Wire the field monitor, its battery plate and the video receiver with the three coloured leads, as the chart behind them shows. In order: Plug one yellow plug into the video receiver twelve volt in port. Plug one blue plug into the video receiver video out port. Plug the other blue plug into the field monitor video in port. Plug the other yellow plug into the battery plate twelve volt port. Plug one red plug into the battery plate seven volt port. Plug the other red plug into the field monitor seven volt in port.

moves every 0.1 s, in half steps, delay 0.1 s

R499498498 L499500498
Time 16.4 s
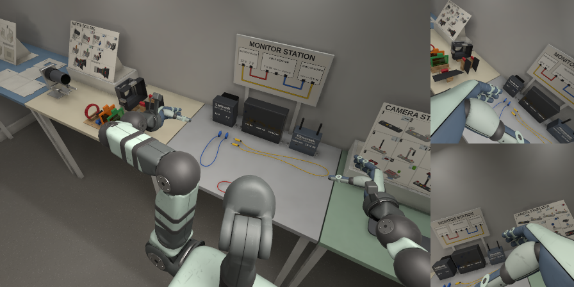C545 R582622353451537579582491556081t513490603i518589604m503590605r489590602e618633253 L471631416587537531543469415080t513510603i518411604m503411605r489410602e480600331

B503502500
B509509500
B518518499
B527526498
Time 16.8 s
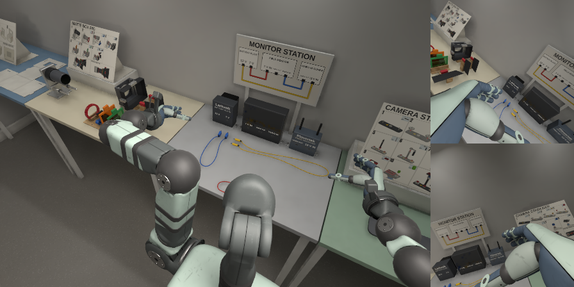C545 R582622357451537579583491556081t513490603i518589604m503590605r489590602e617633258 L471630420587538531543470415080t513510603i518411604m503411605r489410602e479600337

B535533498
R496502508 B541538499
L500500503 B544542498
B545543498
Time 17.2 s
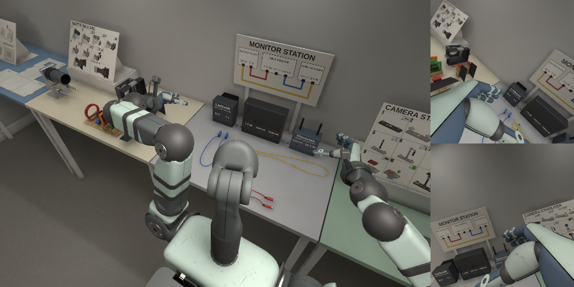C545 R577622381451537579583491555081t513490603i518589604m503590605r489590602e612633281 L466631445588538530543469415080t513510603i518411604m503411605r489410602e474600360

B544542498
B541539498
B537535498
B531529499
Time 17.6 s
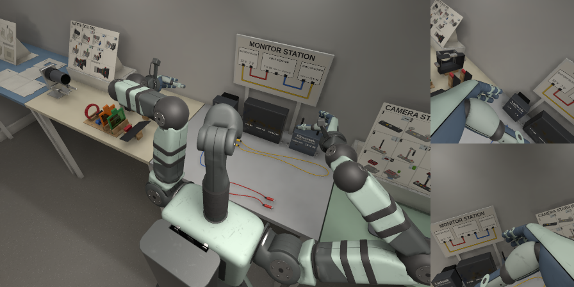C545 R572622406452538579583491555081t513490603i518589604m503590605r489590602e607633304 L462632471588538529542469415080t513510603i518411604m503411605r489410602e469600385

B523522499
B514513499
hold
hold
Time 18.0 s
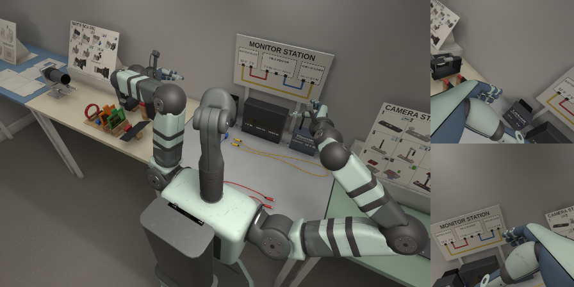C545 R570622415452538579583491555081t513490603i518589604m503590605r489590602e605633313 L460632480588538529542469415080t513510603i518411604m503411605r489410602e468600394

hold
hold
hold
hold
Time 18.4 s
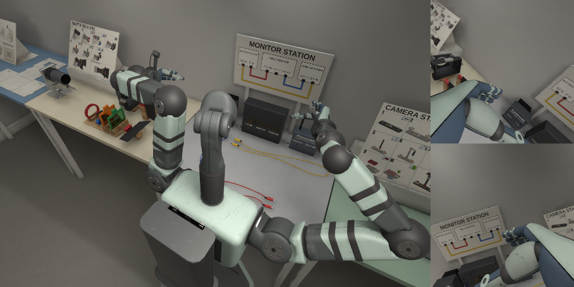C545 R570622414452537579583491555081t513490603i518589604m503590605r489590602e605633313 L461631479588538529542469414080t513510603i518411604m503411605r489410602e468600394

hold
hold
hold
hold
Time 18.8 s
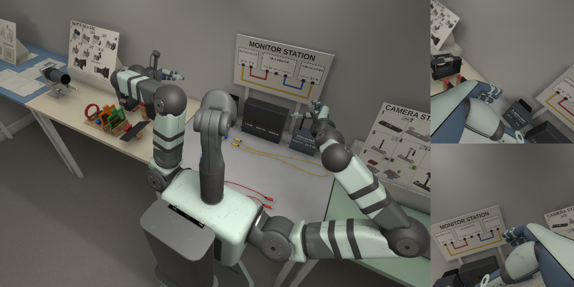C545 R570622414452537579583491555081t513490603i518589604m503590605r489590602e605633313 L461631479588538529542469414080t513510603i518411604m503411605r489410602e468600394

hold
Ri499500500m500493500r500498500
Ri497500500m500474495r500479500
Ri496500500m501456478r501454487
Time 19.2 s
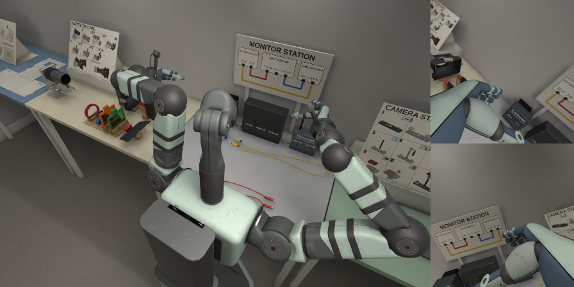C545 R570622414452537579583491555081t513490603i517589604m503579605r489583603e605633313 L461631479588538529542469415080t513510603i518411604m503411605r489410602e468600394

Ri496500500m502458461r502451465
Rm501476465r502469455
Rr501491470
Rm500498493r501499487
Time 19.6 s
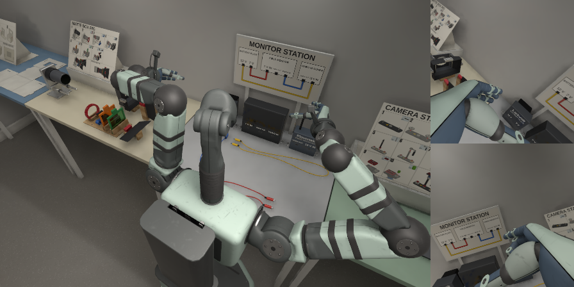C545 R570622414452537579583491555061t513489603i513589604m505537565r491534560e605633313 L461631479588538529542469415080t513510603i518411604m503411605r489410602e468600394

Rr500500496
R496504501t500502501i500494502m500500499
R489520512t500505501i500490498
R482540525499498498500t500508501i500488494
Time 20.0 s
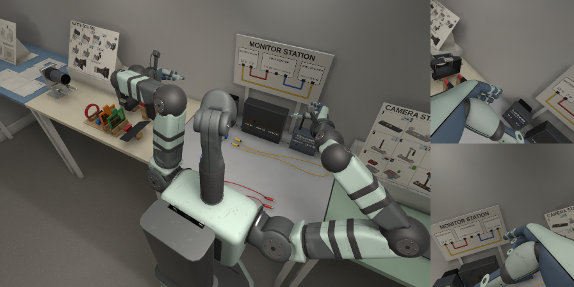C545 R569624415452537579583491555056t513491604i513582605m505537563r491534556e605633314 L461631479588538529542469414080t513510603i518411604m503411605r489410602e468600394

R475560539496494495500t500510497i500490489
R468576550492492494500t500510494i500492489
R467582554490488490500i500491493
R465584555488486489500i501490497
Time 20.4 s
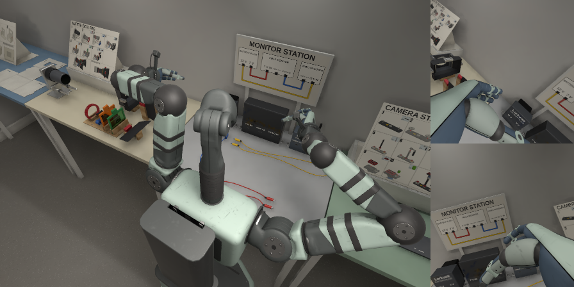C545 R563640426449544574579491560034t512506605i513568593m505537563r491534556e606632323 L461631479588538529542469415080t513510603i518411604m503411605r489410602e468600394

R464584553488486489500t501498491i501490499
R464584553488484489500t499500489i501495500e503510573
R465584555488484489500t500505491i501495500e501518577
R466586556488484489500t500509494e497518578
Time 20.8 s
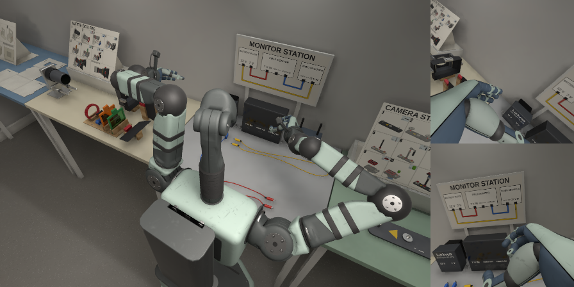C545 R556659438445555563571491570028t513507594i514559592m505537563r491534556e607634339 L461631479588538529542469415080t513510603i518411604m503411605r489410602e468600394

R465584555488484489500t501510497e491518577
R465584555488486489500t501510499e487522578
R467584554487486487500t501504500e484528578
R465584555487484487500
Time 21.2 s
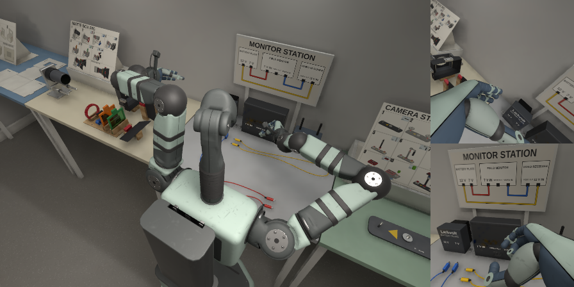C545 R548679451444566550561492579016t514518591i515557592m505537563r491534556e604638356 L461631479588538529542469415080t513510603i518411604m503411605r489410602e468600394

R465584555488484489500t500502500
R465584555488486489500t500501499i500498499
R465584555488486489500t500507498i501493497m500500498r500500498
R465584555488486489500t500502500i500501500m501500500r500499500
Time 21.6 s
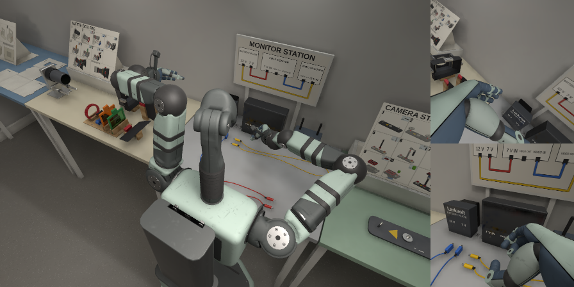C545 R541698464445575537551495586012t514521590i515555591m505537562r491534555e597645373 L461631479588538529542469415080t513510603i518411604m503411605r489410602e468600394

R465584552488486489500
R465584552490486490500i499504501m500500501r500500501
R467580548492490494500e453554557
R471572540496494495500
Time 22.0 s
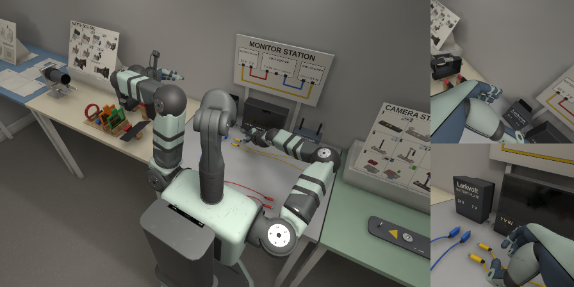C545 R533717475447581524542500591013t514522591i514557591m505537562r491534556e587655387 L460631480588538529542469415080t513510603i518411604m503411605r489410602e468600394

R476556525
R486538511
R494516502
R499502498
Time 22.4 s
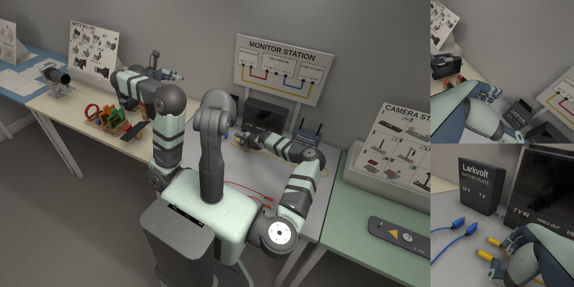C545 R530726480448582524541500591013t514522591i514558591m505537562r491534556e582661392 L460631480588538529542469415080t513510603i518411604m503411605r489410602e468600394

hold
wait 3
R502498496
hold
R502496496
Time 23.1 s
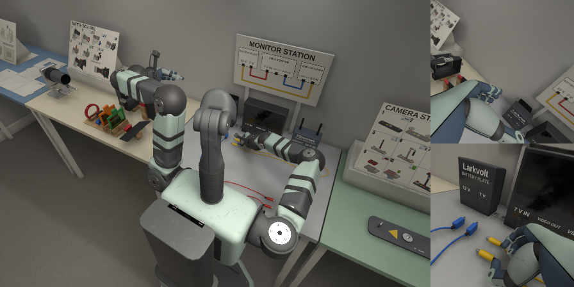C545 R530726479448582524541500591013t514522591i514558591m505537562r491534556e582661392 L460631479588538529542469415080t513510603i518411604m503411605r489410602e468600394

hold
hold
R499502498
R491516508
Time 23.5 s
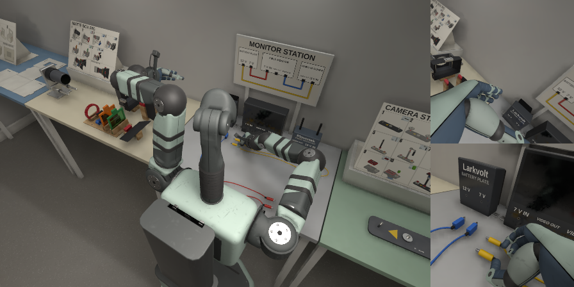C545 R530726479448582524541500591013t514522591i514558591m505537562r491534556e582661392 L460631479588538529542469415080t513510603i518411604m503411605r489410602e468600394

R483530517500502500500
R484534516
R492530509
R498524501500500500500
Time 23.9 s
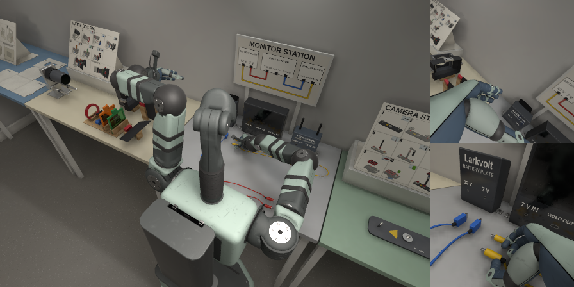C545 R527733483448582524542500591013t514522591i514558591m505537562r491534556e578666395 L460631480588537529542469415080t513510603i518411604m503411605r489410602e468600394

R500518497
hold
R500504497
Rt500502500i500499501
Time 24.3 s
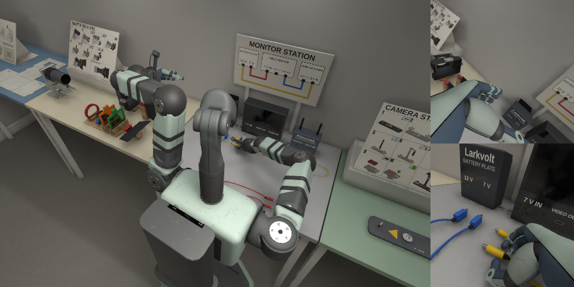C545 R527735483448582524542500591013t514522591i514557591m505537562r491534556e577668395 L460631479588537529542469415080t513510603i518411604m503411605r489410602e468600394

Rt501505500i501496501
Ri501495500
Ri500494500
Ri500494500
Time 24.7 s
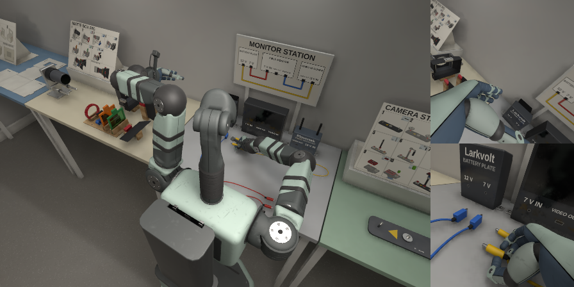C545 R527735483448582524542500591006t515526591i515552592m505537562r491534556e577668395 L460631479588537529542469415080t513510603i518411604m503411605r489410602e468600394

Rt500501500i501495500
Rt500502500i501494500
Rt499498499i500499499
Rt500503498i501495497m500500499r500500499
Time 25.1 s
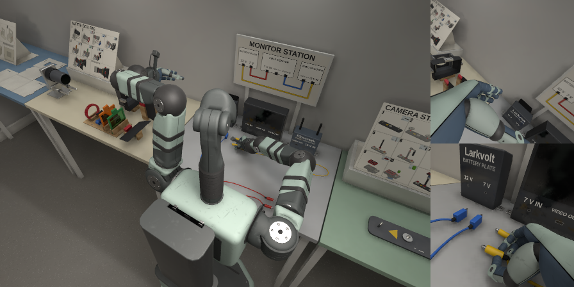C545 R527735483448582524542500591004t515526591i515548593m505537562r491534556e577668395 L460631479588537529542469415080t513510603i518411604m503411605r489410602e468600394

Rt500507497i501492496m500500497r500500497
Rt501509496i502491495
R499500496m500500497
R501496494t501509496m500500497r500500498
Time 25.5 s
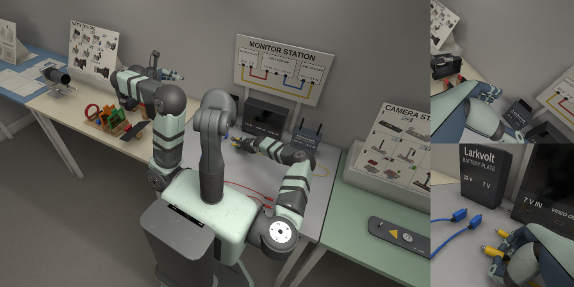C545 R527735483448582524542500591002t515527590i518547592m505537559r491534553e577667395 L460631480588538529542469415080t513510603i518411604m503411605r489410602e468600394

R501486494r500500498
R500476497m500500497r500500498
R500470497r500500498
R500470497
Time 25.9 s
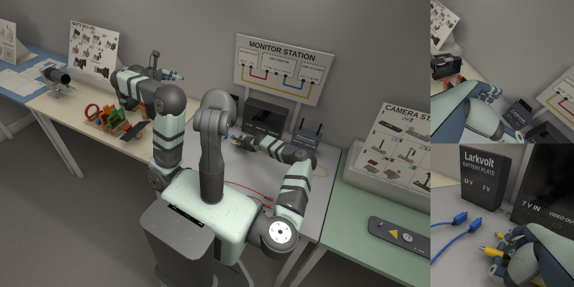C545 R527731483448582524542500591002t514527591i518546592m505537556r491534551e577665395 L460631480588538529542469415080t513510603i518411604m503411605r489410602e468600394

R500480497m500500498r500501498
R500492497
hold
Rm500501499r500501498
R503496497
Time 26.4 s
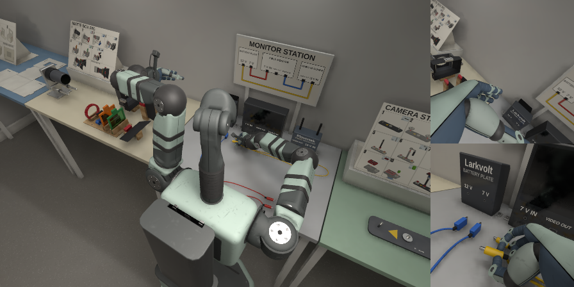C545 R527729483448582524542500591002t514527591i518546592m505537554r491535549e578663394 L460631480588537529542469415080t513510603i518411604m503411605r489410602e468600394

R519490489498502501500
R537486479498508504500
R555482473496518508500e544494474
R561480470495526509500e544494471
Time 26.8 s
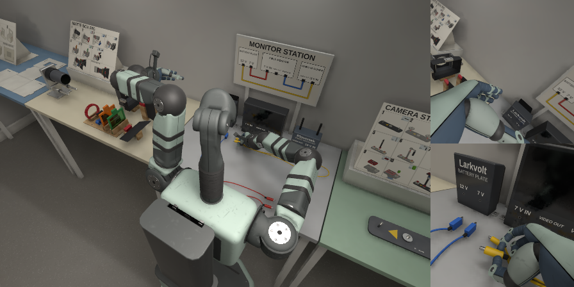C545 R532727480447581525546502589003t514527591i518546592m505538553r491536547e584661391 L460631480588537529542469415080t513510603i518411604m503411605r489410602e468600394

R557482471493530511500
R551486474493532514500
R546486475493532514500
R548486476493532514500
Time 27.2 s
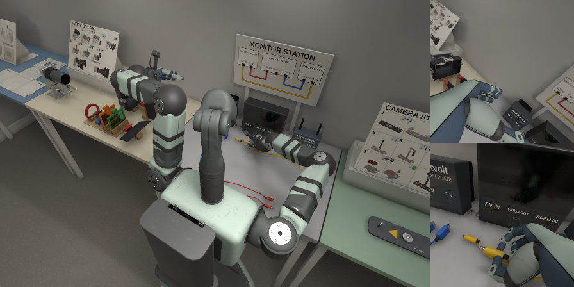C545 R545724475446577534564512576003t514527591i518546592m505538553r491536547e591659385 L460631479588537529542469415080t513510603i518411604m503411605r489410602e467600394

R548488476493532514500
R548488473492534512500
R548490473492534512500
R546490475493532514500
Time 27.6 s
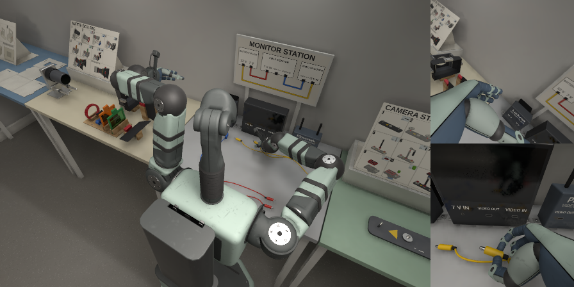C545 R555721470449574543580523556003t514527591i518546592m505538553r491536547e595657381 L460631479588538529542469415080t513510603i518411604m503411605r489410602e467600394

R548490476493532514500
R548492476492532512500
R546494475492532512500
R546496475493532514500e514504486
